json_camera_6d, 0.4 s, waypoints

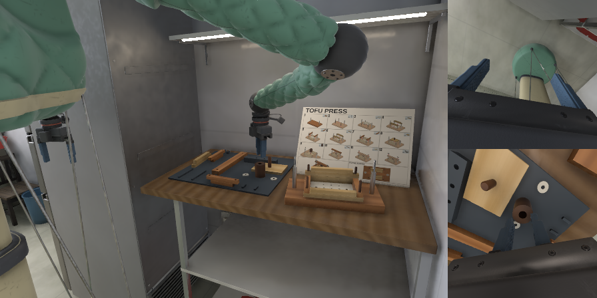R 153 17 1168, 5 96 29, 31 26 -92, 30. L -604 38 1043, 5 96 28, 96 3 -27, 110. Base. Camera 1265, -5 -96 -28
{"right": {"position": [0.153, 0.017, 1.168], "rotation": [0.950, -0.133, 0.282, 0.308, 0.258, -0.916], "gripper": 0.030}, "left": {"position": [-0.604, 0.038, 1.043], "rotation": [0.262, -0.286, 0.922, 0.964, 0.027, -0.266], "gripper": 0.110}, "base": [0.000, 0.000, 0.000]}

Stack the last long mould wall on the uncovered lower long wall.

{"right": {"position": [0.029, 0.015, 1.261], "rotation": [0.768, -0.221, 0.601, 0.639, 0.188, -0.746], "gripper": 0.030}, "left": {"position": [-0.605, 0.038, 1.043], "rotation": [0.263, -0.286, 0.921, 0.963, 0.026, -0.267], "gripper": 0.110}, "base": [0.000, 0.000, 0.000]}
